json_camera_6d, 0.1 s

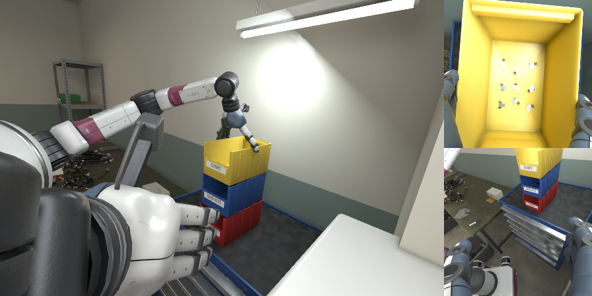R -87 93 251, -6 25 97, 98 21 1, 126, tips 0 -75 145, 23 74 147, 0 74 147, -23 74 147. L 64 -13 782, 20 84 50, 70 23 -68, 126, tips 0 83 140, 23 -81 142, 0 -82 141, -23 -84 139. Camera 553, 7 -96 -26
{"right": {"position": [-0.087, 0.093, 0.251], "rotation": [0.197, -0.947, 0.253, 0.978, 0.207, 0.011], "gripper": 0.126, "thumb": [0.000, -0.075, 0.145], "index": [0.023, 0.074, 0.147], "middle": [0.000, 0.074, 0.147], "ring": [-0.023, 0.074, 0.147]}, "left": {"position": [0.064, -0.013, 0.782], "rotation": [0.690, -0.484, 0.539, 0.695, 0.234, -0.680], "gripper": 0.126, "thumb": [0.000, 0.083, 0.140], "index": [0.023, -0.081, 0.142], "middle": [0.000, -0.082, 0.141], "ring": [-0.023, -0.084, 0.139]}}

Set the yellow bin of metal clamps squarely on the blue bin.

{"right": {"position": [-0.087, 0.093, 0.250], "rotation": [0.197, -0.947, 0.252, 0.978, 0.207, 0.011], "gripper": 0.126, "thumb": [0.000, -0.075, 0.145], "index": [0.023, 0.074, 0.147], "middle": [0.000, 0.074, 0.147], "ring": [-0.023, 0.074, 0.147]}, "left": {"position": [0.063, -0.011, 0.782], "rotation": [0.690, -0.484, 0.538, 0.695, 0.234, -0.680], "gripper": 0.126, "thumb": [0.000, 0.051, 0.151], "index": [0.023, -0.058, 0.150], "middle": [0.000, -0.058, 0.150], "ring": [-0.023, -0.077, 0.143]}}
